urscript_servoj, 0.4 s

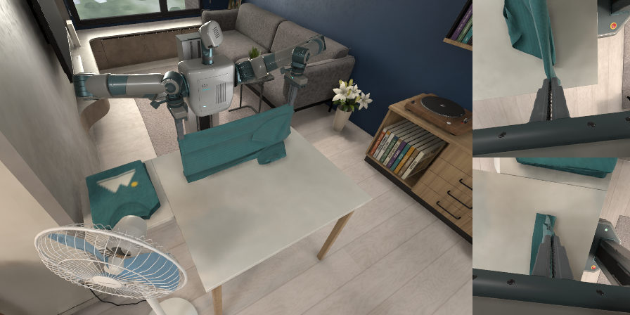R joints 138 59 -111 125 -59 94 -28, 430 -304 258, 0 0 -100, -100 0 0, 5. L joints 138 62 -110 126 120 -96 -29, 420 326 259, 1 0 -100, -100 0 -1, 3. Torso joints 527. Base. Camera 1298 -513 968, -62 36 -70, 47 88 3
servoj([2.4065, 1.0218, -1.9413, 2.1753, -1.0309, 1.6319, -0.4850]) # right
rq_move(246) # right
servoj([2.4069, 1.0862, -1.9164, 2.1938, 2.0989, -1.6806, -0.5025]) # left
rq_move(248) # left
set_torso([0.527])
set_base([0.000, 0.000, 0.0000])

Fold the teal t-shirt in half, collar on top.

servoj([2.3604, 1.0028, -1.9520, 2.1332, -1.0724, 1.6123, -0.5150]) # right
rq_move(251) # right
servoj([2.3631, 1.0687, -1.9272, 2.1549, 2.0573, -1.6602, -0.5317]) # left
rq_move(255) # left
set_base([0.000, 0.000, 0.0004])
